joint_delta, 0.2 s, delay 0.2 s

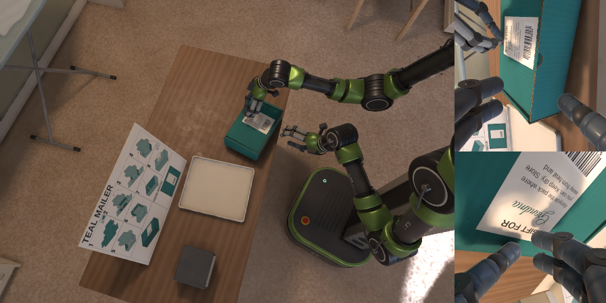R joints -21 18 83 -10 -73 -99, 615 33 99, 10 56 -82, -66 66 37, 10, tips 0 -17 148, 12 10 146, -12 9 147. L joints -39 -21 125 -11 -91 38, 421 67 128, 85 0 -53, -53 0 -85, 49, tips 0 34 146, 12 -32 147, -12 -32 146. Torso joints 698. Base. Camera 363 594 1197, 20 -32 -93, -86 -51 -1

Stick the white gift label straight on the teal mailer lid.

R490457589497453501496t500505498i500500501m500500501 L597442558524518409504t500502500i500498500m500498500 B500500500
